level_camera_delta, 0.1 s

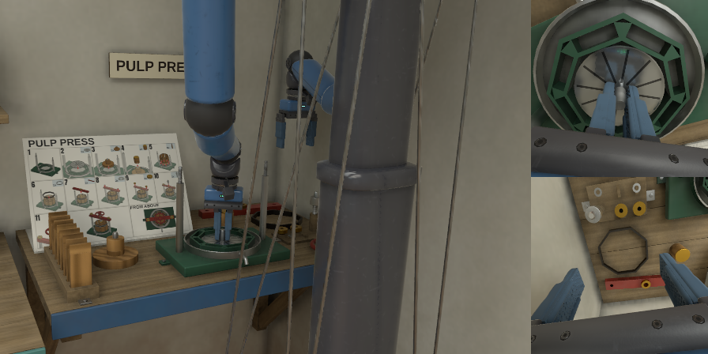R 99 267 1584, 0 100 0, -85 0 -53, 94. L -87 474 1354, 0 100 -1, -100 0 1, 15. Base. Camera 1270, 1 23 97, 100 -5 0

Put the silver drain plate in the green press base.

R500500500 L500503500500500500485 B500500500
